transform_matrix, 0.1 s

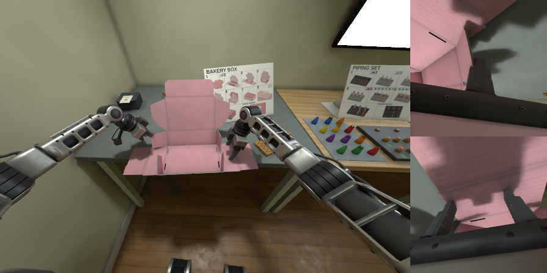R 542 -70 807, -2 23 -97, -100 -9 0, 80. L 562 292 849, 38 -39 -84, 73 68 2, 0. Base. Camera 118 8 1299, 71 6 -70, 9 -100 0
right matrix: 0.092 -0.996 -0.020 0.542 -0.968 -0.095 0.232 -0.070 -0.233 -0.002 -0.972 0.807; gripper: 0.080
left matrix: -0.560 0.734 0.385 0.562 0.622 0.679 -0.389 0.292 -0.547 0.021 -0.837 0.849; gripper: 0.000
base: 0.000 0.000 0.000

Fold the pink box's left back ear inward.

right matrix: 0.079 -0.997 -0.020 0.541 -0.966 -0.081 0.244 -0.067 -0.245 0.000 -0.969 0.794
left matrix: -0.685 0.604 0.408 0.546 0.518 0.797 -0.311 0.250 -0.513 -0.001 -0.859 0.845
